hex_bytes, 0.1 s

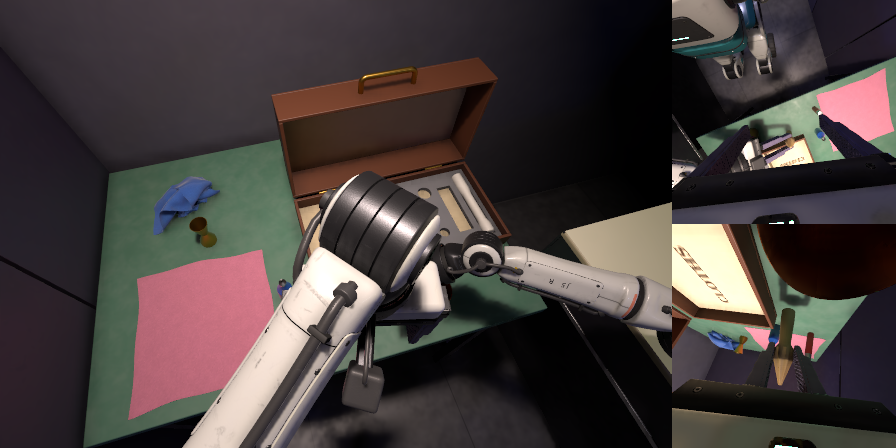R 26 649 250, -81 59 0, 7 9 -99, 34. L 27 445 111, 0 100 0, -100 0 -3, 128. Base. Camera 1584, 0 85 53, 100 1 0

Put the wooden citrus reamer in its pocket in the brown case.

8297706F884F87C625FEF800800800800800800000800800800
